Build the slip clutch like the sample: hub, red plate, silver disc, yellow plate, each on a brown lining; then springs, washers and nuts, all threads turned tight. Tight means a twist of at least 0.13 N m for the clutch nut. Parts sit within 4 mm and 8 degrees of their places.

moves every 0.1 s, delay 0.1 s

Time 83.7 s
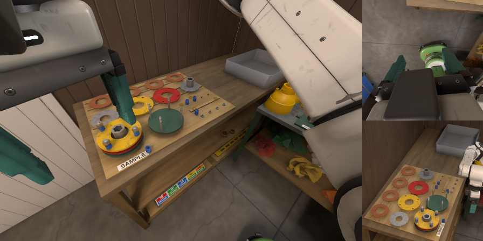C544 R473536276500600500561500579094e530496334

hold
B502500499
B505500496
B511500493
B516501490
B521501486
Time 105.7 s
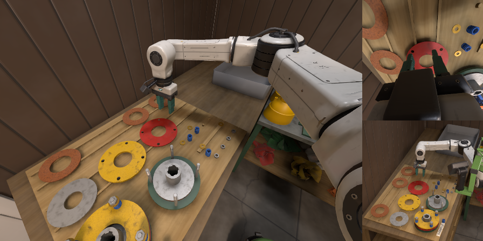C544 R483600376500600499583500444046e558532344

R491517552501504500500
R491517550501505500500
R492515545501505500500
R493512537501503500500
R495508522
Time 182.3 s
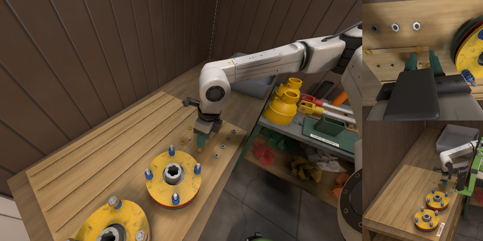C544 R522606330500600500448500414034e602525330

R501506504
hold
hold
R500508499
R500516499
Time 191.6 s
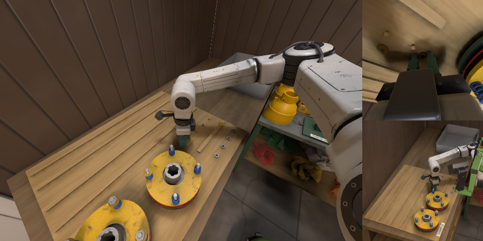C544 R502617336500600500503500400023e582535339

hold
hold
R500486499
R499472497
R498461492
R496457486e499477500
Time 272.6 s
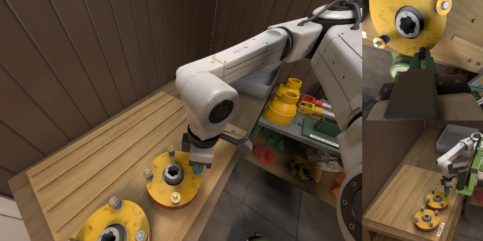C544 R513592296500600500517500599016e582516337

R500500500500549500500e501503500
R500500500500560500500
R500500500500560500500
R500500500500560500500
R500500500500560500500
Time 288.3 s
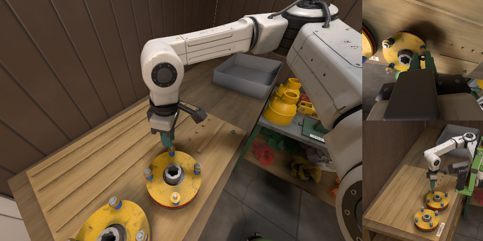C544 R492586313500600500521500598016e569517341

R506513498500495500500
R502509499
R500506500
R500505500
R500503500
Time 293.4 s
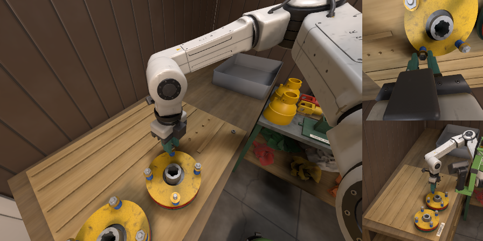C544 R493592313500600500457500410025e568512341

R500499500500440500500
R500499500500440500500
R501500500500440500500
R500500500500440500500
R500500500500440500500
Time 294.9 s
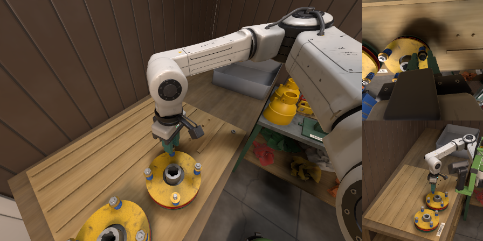C544 R493591312500600500536500593025e569520341

R500499500
hold
hold
hold
hold
R500500500500524500500
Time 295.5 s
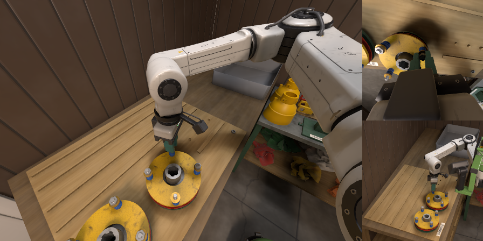C544 R492591312500600500531500595016e569519341

R500500500500549499500
R500500500500559499500
R500500500500560500500
R500500499500560500500
R500500499500560500500
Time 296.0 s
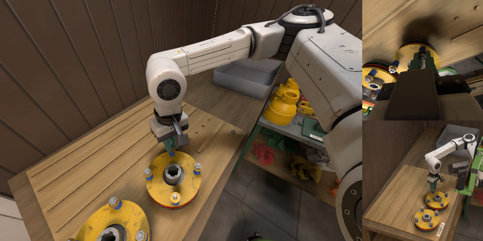C544 R492591312500600500593500537016e568517341

R500500499500560500500
R500500500500560500500
R500500500500560500500
R500500500500560500500
R500500499500560500500
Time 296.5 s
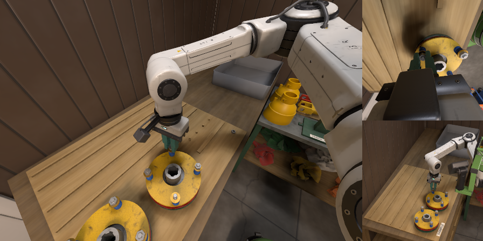C544 R492591312500600500568500427016e568515341

R500500499500560500500e500499500
R500500500500560500500
R500500500500560500500
R500500500500561500500
R500500500500561500500
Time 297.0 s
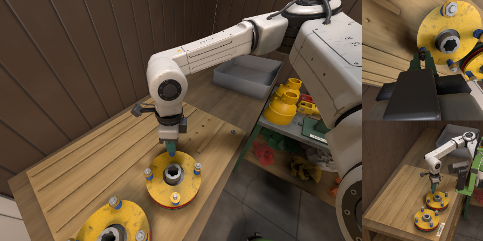C544 R493591312500600500477500403016e568512340

R500500500500560500500
R500500500500560500500
R500500500500560500500
R500500500500560500500
R500500500500560500500
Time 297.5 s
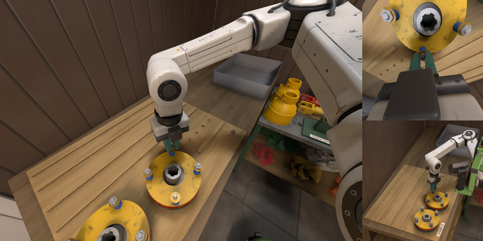C544 R492592312500600500403500476016e566508340

R500500500500560500500
R500500500500560500500
R500500500500556500510
R500500500500536500509
R500500500500514500500
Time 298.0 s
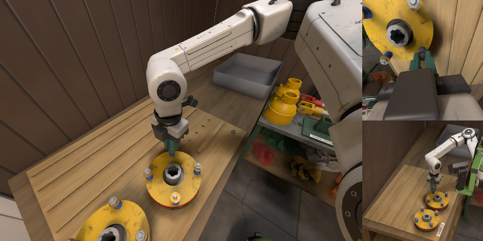C544 R492592312500600500429500571016e565504339

hold
hold
hold
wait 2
R500500500500476500500
R500500500500452500500
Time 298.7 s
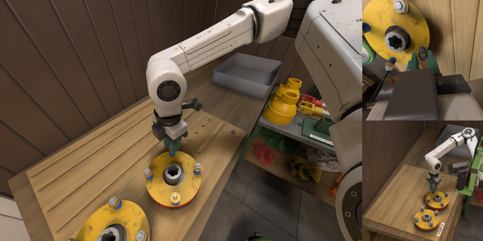C544 R492592312500600500424500565025e565505339

R500499500500441500500
R500499500500440500500
R500500500500440500500
R501500500500440500500
R501500500500440500500
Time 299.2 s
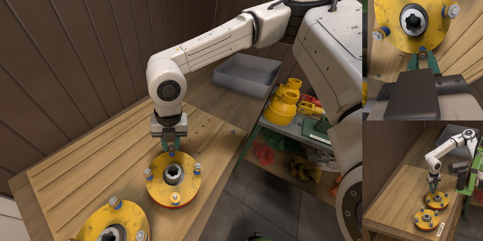C544 R492592312500600500403500475025e566509340

R500500499500440500500
R499500500500440500500
R500499500500440500500
R500499500500440500500
R500500499500440500500
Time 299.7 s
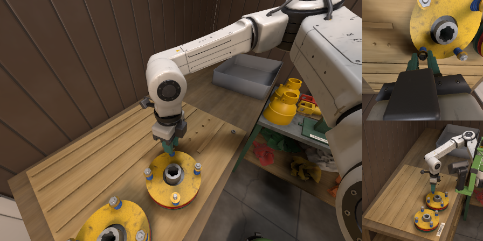C544 R492592312500600500478500402025e567512340

R500500500500440500500
R500500500500439500500
R500500500500440500500
R500500500500440500500
R501499500500440500500e503510501
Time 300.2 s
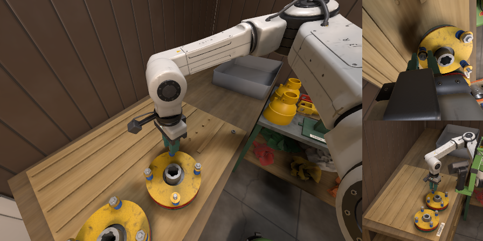C544 R492592312500600500583500444025e568515341

R501499500500440500500
R500500500500440500500
R500500500500440500500
R500500500500440500500
R500500500500440500500
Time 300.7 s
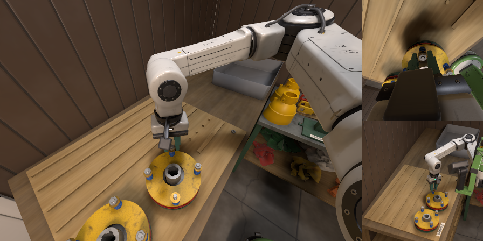C544 R492592312500600500593500538025e569519341

R500500500500440500500
R500499500500444500475
R500499500500464500500
R500500500500486500500
hold
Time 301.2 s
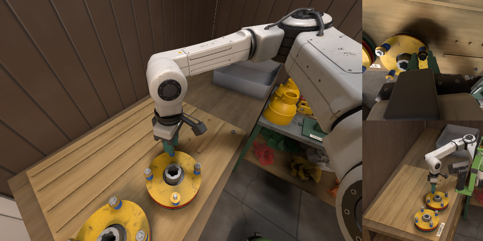C544 R492592312500600500531500595025e569520341

hold
hold
hold
hold
R500499500500524500500
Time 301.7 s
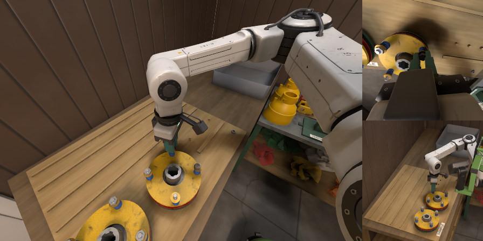C544 R492592312500600500534500594016e569520341

R500500500500548500500
R500500500500559500500
R500500500500560500500
R500500500500560500500
R500500500500560500500
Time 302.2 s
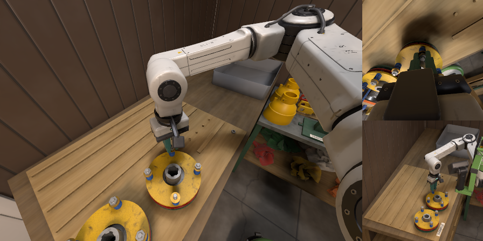C544 R492592312500600500599500516016e568518341

R500500500500560500500
R500500500500560500500
R500500500500560500500
R500500500500560500500
R500500500500560500500
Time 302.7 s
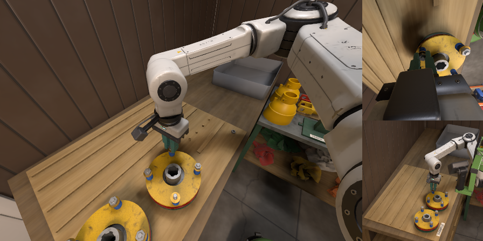C544 R492592312500600500568500427016e568515341

R500500500500560500500
R500500500500561500500
R500500500500561500500
R500500500500560500500
R500500500500560500500
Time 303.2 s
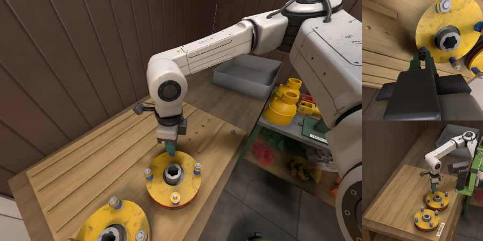C544 R492592312500600500466500406016e567512340

R500499500500560500500
R500499500500560500500e499497499
R500499500500560500500
R500499500500560500500
R500499500500560500500
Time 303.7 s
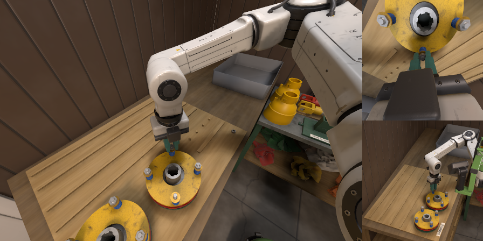C544 R493592313500600500401500487016e567510340

R500499500500560500500
R500499500500560500500
R500499500500556500510
R500499500500536500509
R500499500500514500500
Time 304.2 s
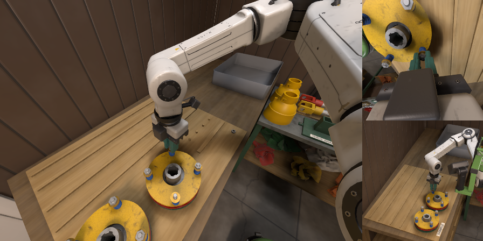C544 R493592313500600500433500574020e566505339

hold
hold
hold
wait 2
R500500500500476500500
R500500500500452500500
